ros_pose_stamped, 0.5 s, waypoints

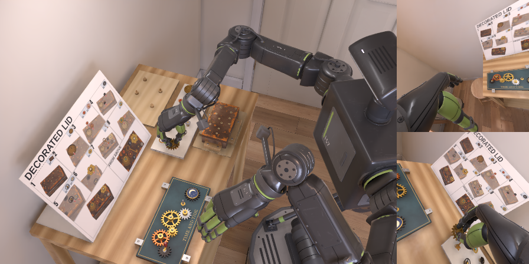R 545 -173 104, -2 0 -100, 100 -3 -2, 5, tips 15 35 124, 24 55 125, 5 56 125, -10 43 56, -22 42 51. L 459 228 325, 0 0 -100, -100 -8 0, 96, tips 15 12 123, 21 -106 124, 4 -106 125, -13 -107 122, -28 -104 102. Base. Camera 594 633 1148, -10 -62 -78, -99 15 1
right_pose: {position: {x: 0.5452, y: -0.1727, z: 0.1041}, orientation: {x: -0.717, y: -0.697, z: 0.006, w: 0.005}}
right_gripper: {position: 0.0050}
right_thumb: {thumb_x: 0.0153, thumb_y: 0.0353, thumb_z: 0.1240}
right_index: {index_x: 0.0237, index_y: 0.0549, index_z: 0.1249}
right_middle: {middle_x: 0.0055, middle_y: 0.0556, middle_z: 0.1253}
right_ring: {ring_x: -0.0102, ring_y: 0.0425, ring_z: 0.0559}
right_little: {little_x: -0.0222, little_y: 0.0421, little_z: 0.0511}
left_pose: {position: {x: 0.4594, y: 0.2277, z: 0.3253}, orientation: {x: 0.734, y: -0.679, z: -0.002, w: 0.000}}
left_gripper: {position: 0.0960}
left_thumb: {thumb_x: 0.0151, thumb_y: 0.0120, thumb_z: 0.1231}
left_index: {index_x: 0.0211, index_y: -0.1057, index_z: 0.1242}
left_middle: {middle_x: 0.0040, middle_y: -0.1062, middle_z: 0.1253}
left_ring: {ring_x: -0.0126, ring_y: -0.1069, ring_z: 0.1215}
left_little: {little_x: -0.0282, little_y: -0.1044, little_z: 0.1022}
base: {forward: 0.0000, left: 0.0000, turn_left: 0.000}

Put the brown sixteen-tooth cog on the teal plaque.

right_pose: {position: {x: 0.5382, y: -0.0145, z: 0.0894}, orientation: {x: -0.643, y: -0.766, z: 0.005, w: 0.003}}
right_gripper: {position: 0.0000}
right_thumb: {thumb_x: 0.0156, thumb_y: 0.0478, thumb_z: 0.1200}
right_index: {index_x: 0.0218, index_y: 0.0487, index_z: 0.1229}
right_middle: {middle_x: 0.0060, middle_y: 0.0494, middle_z: 0.1224}
right_ring: {ring_x: -0.0105, ring_y: 0.0420, ring_z: 0.0558}
right_little: {little_x: -0.0218, little_y: 0.0422, little_z: 0.0510}
left_pose: {position: {x: 0.4593, y: 0.2287, z: 0.3254}, orientation: {x: 0.734, y: -0.679, z: -0.002, w: 0.000}}
